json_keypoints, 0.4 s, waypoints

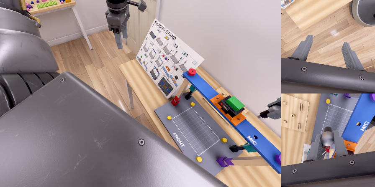R 438 -192 320, 1 0 -100, -99 -10 -1, 24. L 430 377 313, 0 0 -100, -92 -39 0, 64. Base. Camera 104 41 634, 41 30 -86, 59 -81 0
{"right": {"points": [437.4, -192.3, 440.3, 460.3, -190.0, 320.5, 416.5, -194.6, 320.1]}, "left": {"points": [429.7, 376.7, 433.4, 391.3, 360.4, 313.3, 468.6, 393.5, 313.5]}, "base": [0.0, 0.0, 0.000]}

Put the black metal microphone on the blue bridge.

{"right": {"points": [369.1, -195.5, 465.3, 379.4, -193.6, 345.3, 358.8, -195.7, 345.3]}, "left": {"points": [429.8, 376.2, 433.6, 391.5, 360.0, 313.4, 468.9, 393.1, 313.8]}}
